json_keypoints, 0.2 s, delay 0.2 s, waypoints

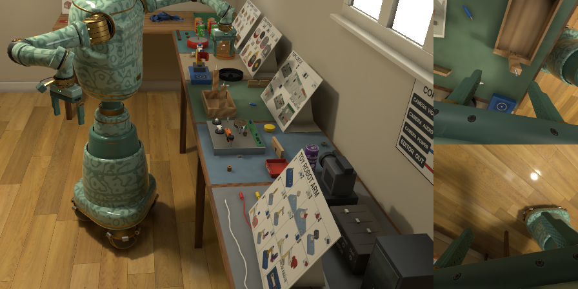R 127 -638 248, 0 1 -100, -94 35 0, 110. L 519 221 259, 0 1 -100, -88 -47 0, 76. Base. Camera 886 -1946 982, -15 86 -50, 98 20 6
{"right": {"points": [126.6, -638.4, 368.1, 188.2, -660.2, 248.3, 66.3, -615.2, 248.0]}, "left": {"points": [519.5, 219.8, 378.5, 476.6, 198.6, 258.4, 561.8, 243.5, 258.7]}, "base": [0.0, 0.0, 0.000]}

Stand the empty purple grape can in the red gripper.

{"right": {"points": [126.1, -639.4, 368.1, 187.5, -660.0, 248.0, 65.4, -615.6, 248.2]}, "left": {"points": [519.3, 220.1, 379.0, 476.7, 199.0, 258.8, 562.0, 243.8, 259.3]}, "base": [57.8, -81.9, -0.002]}
